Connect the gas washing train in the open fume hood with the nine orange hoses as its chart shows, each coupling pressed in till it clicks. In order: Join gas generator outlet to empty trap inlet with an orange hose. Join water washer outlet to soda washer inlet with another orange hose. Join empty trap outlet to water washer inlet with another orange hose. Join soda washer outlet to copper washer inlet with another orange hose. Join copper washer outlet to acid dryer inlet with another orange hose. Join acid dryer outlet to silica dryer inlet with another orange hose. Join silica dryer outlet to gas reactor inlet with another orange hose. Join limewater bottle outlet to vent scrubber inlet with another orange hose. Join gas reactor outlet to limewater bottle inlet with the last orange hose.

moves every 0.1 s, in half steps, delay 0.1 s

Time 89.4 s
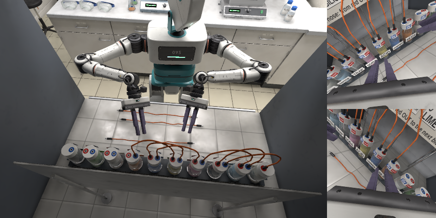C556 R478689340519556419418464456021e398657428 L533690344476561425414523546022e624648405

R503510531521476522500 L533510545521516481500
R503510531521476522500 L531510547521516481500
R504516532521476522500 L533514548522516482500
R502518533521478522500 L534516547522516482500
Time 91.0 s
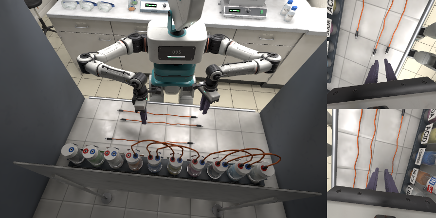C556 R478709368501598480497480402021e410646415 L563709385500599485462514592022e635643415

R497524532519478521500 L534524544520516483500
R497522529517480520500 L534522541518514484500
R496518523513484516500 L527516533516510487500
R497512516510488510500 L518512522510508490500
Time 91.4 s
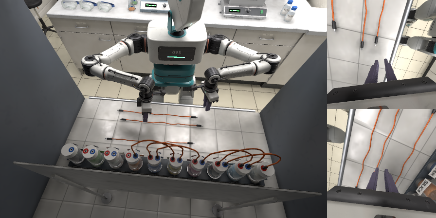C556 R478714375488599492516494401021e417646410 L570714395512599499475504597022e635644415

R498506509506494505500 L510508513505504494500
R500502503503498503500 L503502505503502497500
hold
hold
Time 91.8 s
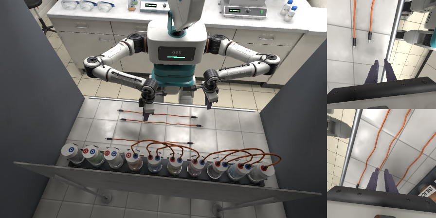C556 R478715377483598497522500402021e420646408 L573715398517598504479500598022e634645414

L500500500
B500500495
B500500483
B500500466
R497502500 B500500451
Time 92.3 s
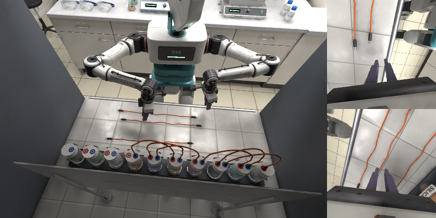C556 R476715378482598497519500402021e418646410 L571715397517598503481500598022e633645412

L496500499 B500500440
R497500500 B500500436
B500500437
B500500445
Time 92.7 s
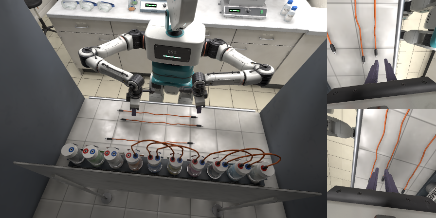C556 R458716388482598500502500400021e407646429 L555715390518598501498500600022e618645394

B500500457
R503500500 L503500500 B500500474
hold
R504500498 L503500500
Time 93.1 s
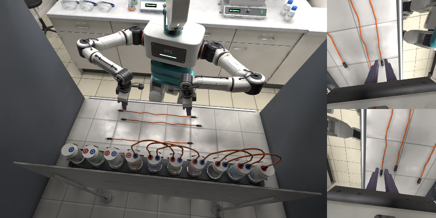C556 R445716398483598502489500401021e401646445 L542715387518598498511500599022e605645382

hold
hold
hold
R493508499 L506508499
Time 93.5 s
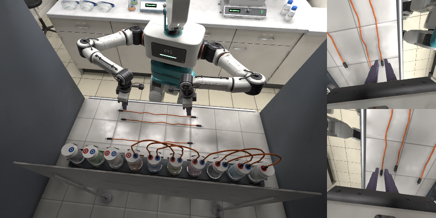C556 R446716397483598502489500401021e401646445 L543715387518598498511500599022e606645382

R486518501 L514520499
R477530502500498500500 L521530499
R473538501 L527536499
R474538500 L524538499500498500500
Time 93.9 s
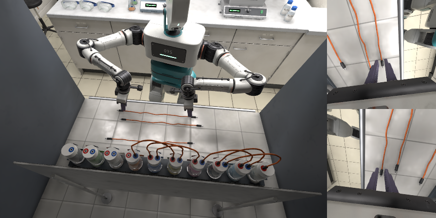C556 R443719397482598502490500401021e399648446 L546719387518598498511500599022e608647383

R479534501 L520534498
R486526501 L513526497
R492518501 L507520501
R497510500 L503510500
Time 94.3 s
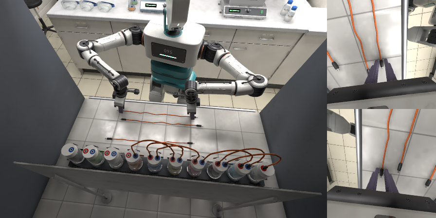C556 R438727398482598502490500400021e397652449 L550727386518598498510500599022e612651384

R498504499
hold
R500502500500498500479 L501504498500500500479
hold
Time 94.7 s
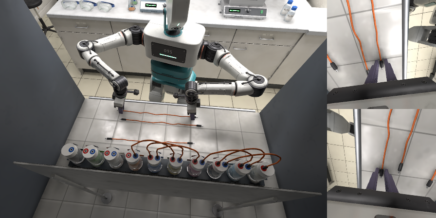C556 R438728398483598502490500400021e397653449 L550728386517598498510500599022e613651384

R500502500500500500500
hold
hold
hold
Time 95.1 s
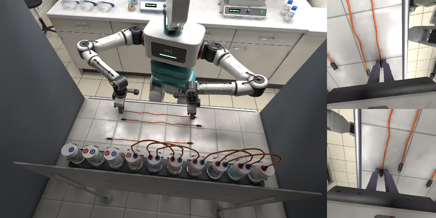C556 R438728398483598502491500400021e397653449 L550728386517598498510500599012e613651385

hold
hold
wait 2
R501494498498502499500 L500494500499498502500
R503482497497504497500 L498484499497496503500
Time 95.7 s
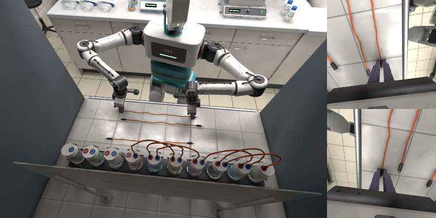C556 R438728398483598502490500400011e397653449 L550728386517599498510500599012e613652385

R502466494492506494500 L493468496495494506500
R500458490489508491500 L486458491491490511500
R494456479485514487500 L478456479487486515500
R486458467482518485500 L470460470485482518500
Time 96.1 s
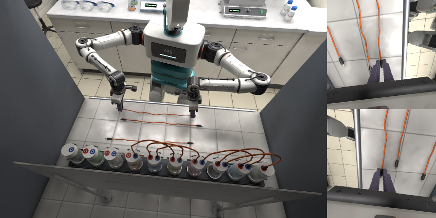C556 R438720396488599496485494401011e395651452 L548720385511599493504506600012e615649386

R480466458478520482500e482492537 L462464461482480522500e509484508
R477470452477520481500 L457468454481480523500e508484506
R474470450475522480500 L458470450480478525500
R474470450475522480500 L458470450480478525500
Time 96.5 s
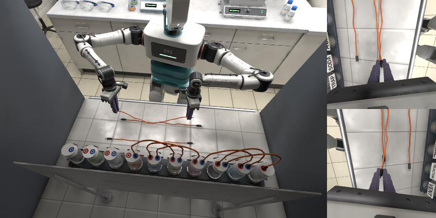C556 R434713386500598481468482407011e391649460 L540713376497598481487519597012e617646388

R473470451475522480500 L459470453480478525500
R471470450476522482500 L459470453480478525500
R471470450476522482500 L459470453480480525500
R472468449475522480500 L460468451480480525500
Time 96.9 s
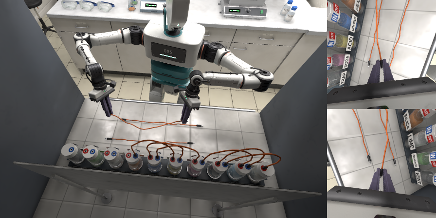C556 R428706375509592463450472418011e388652467 L531706365484592465466528590012e617646388

R474468450475522480500 L458468450480478525500
R474470450474522481500 L457468451480478525500
R477468450474522481500 L456468453480478525500
R478468451475522480500 L453468453480478525500e469494484
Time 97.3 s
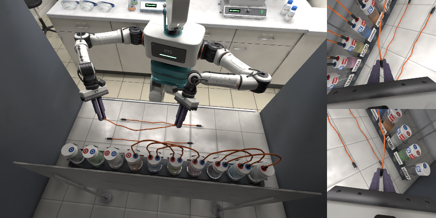C556 R422699364514582444432467434011e387654471 L522699354475582448447533578012e614646386

R481468451475522480500 L451468452480478525500
R481470451475522480500e499502504 L450468454480480525500
R481470451476522482500 L450468456481480523500
R481466451476522482500 L450468454480478525500
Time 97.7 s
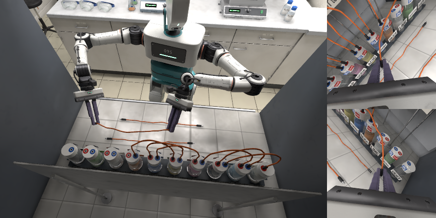C556 R418692353515568428418468453011e386656473 L511692344471568433429532563012e606646382

R484468450475520480500 L450468454480478525500
R487468450475520480500 L449468455478478523500
R494470451475522480500 L439468457478478523500e424506482
R504470451476522482500 L429468460481480523500e413502485
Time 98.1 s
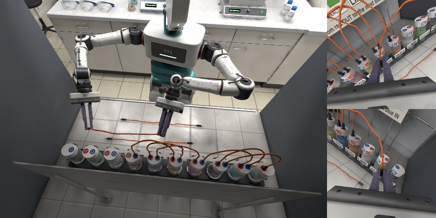C556 R414685342511552415408474472011e387658472 L500685334474552419414526544012e594648377

R517470452476522482500 L418470461481480523500
R525470451477522481500 L411472463481480523500
R530472452477520481500 L408474463479480522500
R528474453477520481500 L410474464479482522500e390514513
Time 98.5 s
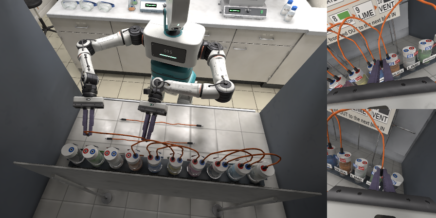C556 R419679332503535406402485491011e389662466 L481678325480535409405515527012e572650375

R523484454480520483500 L423484465483484520500e401514519
R516494456482518488500 L440496466486486517500e420518522
R509508461485512490500 L464510465489490514500
R501518467489510491500 L483516468490492510500
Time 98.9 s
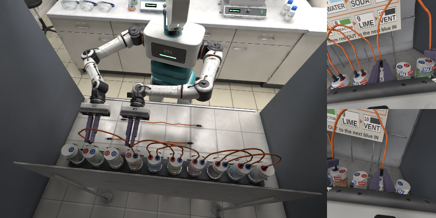C556 R423677322494522403400496505011e395672455 L466676318488522403401504513012e550654379

R499514476492506494500 L495516475495496506500
R499512486 L499514486497498503500
R498506493497502500500 L501506493
hold
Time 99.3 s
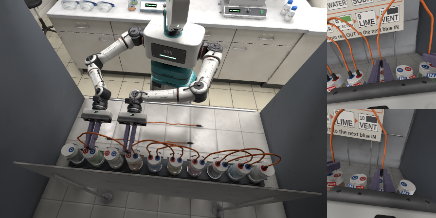C556 R423680317491518402400500509011e399679451 L465679313491517402400500509012e546658381

R500500500500500500500
hold
hold
R500506500 L500506500
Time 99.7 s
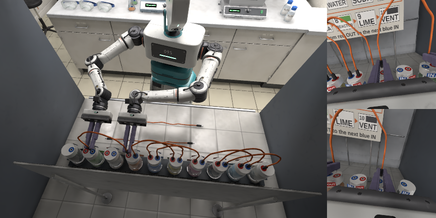C556 R423680317491517402400500510011e399679451 L465679313491517402400500510012e546658381

R501512498 L501512498
R501518498 L500518497
R501520498 L498522499
R500522500 L499524502
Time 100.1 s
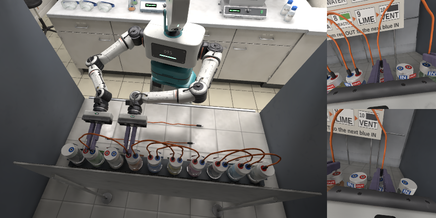C556 R423683317491517402400500510011e399681451 L465682313491518402400500510012e546659381

R500524500502500501500 L500524500
R498528499503500500500 L500530500503500500500
R498536499506500499500 L500538500507500498500
R498542499507500498500 L498542499510500498500
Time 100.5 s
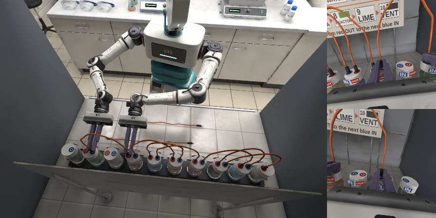C556 R423685317491516402400500509011e400683451 L465685313491516402400500509012e545662381

R498548499510500498500 L500548497
R500548497 L498542499
hold
R500534497 L498536499
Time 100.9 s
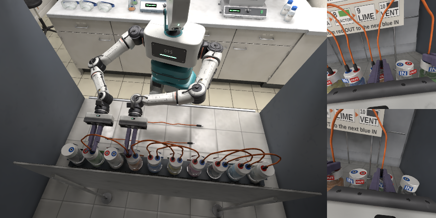C556 R423687317491516402400500509011e401685452 L465686313491515402400499509012e545663381

R498526499508500499500 L498526499510500498500e500498500
R498514499506500499500 L500516500507500498500e501490498
R498502499503500500500 L500504500504500498500
R500500500 L500502500
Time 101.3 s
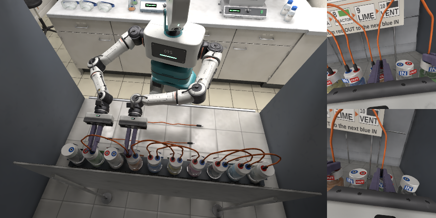C556 R423687317491517402400500509011e400684452 L465686313491516402400500509012e545662381

hold
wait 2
R500500500500500500510 L500502500501500498510
hold
hold
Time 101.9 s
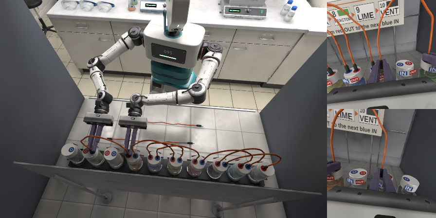C556 R423687317491517402400500509011e400684452 L465686313491517402400500509012e545662381

hold
hold
hold
R499500502 L500498503
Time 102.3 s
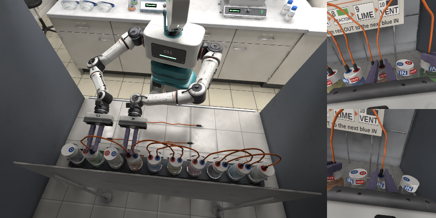C556 R423687317491517402400500509021e400684452 L465687313491517402400501509022e545662381

R500500510 L502498510
R502498520 L503498518
R504498532502500501500e484492523 L504496532500502500500
R507498542503498503500 L511498543503504497500
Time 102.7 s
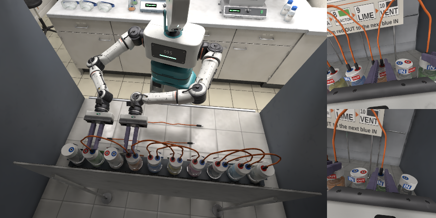C556 R423686320491517402400500509021e399684453 L465686316491518402400501510022e545661381

R513498544509492508500 L521500543508508491500
R515504541514486511500 L531504538511512486500
R520506535518482515500 L541506532515516482500
R521508531523480519500e488468508 L547508528519518477500e571470483
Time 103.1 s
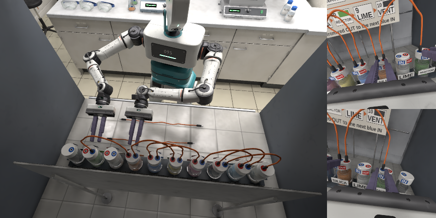C556 R426687329496524403400492502021e394679460 L470686325485525404402507517022e552659378

R521508531525478520500e483440512 L550508528520520475500e574466486
R521510531523476519500 L550508528519520477500e572472492
R519506531523478519500 L550510528521520478500e571472496
R520510532525478520500 L550510528520520475500e571474499
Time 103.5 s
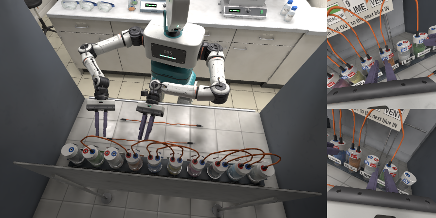C556 R431688336507541409404479483021e390667463 L481688331476541412408520534022e568653375

R520508532523478519500 L550508528520522475500
R520510532524478518500 L551510529520522475500
R520510532525478520500 L551510529520520475500
R520508532525478520500 L551508529521520478500
